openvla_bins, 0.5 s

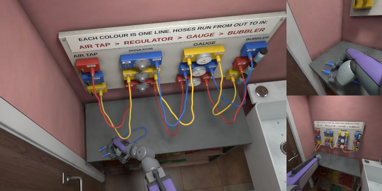R -163 276 1237, -56 57 60, -45 -82 36, 2, tips 15 32 121, 16 62 122, 6 36 85, -8 31 77, -18 32 69. Base. Camera 1277, 0 -40 -92

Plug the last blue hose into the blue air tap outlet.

120 137 138 130 128 127 22 128 128 128 128 128 128 129 128 128 128 128 128 128 128 128 128 128 128
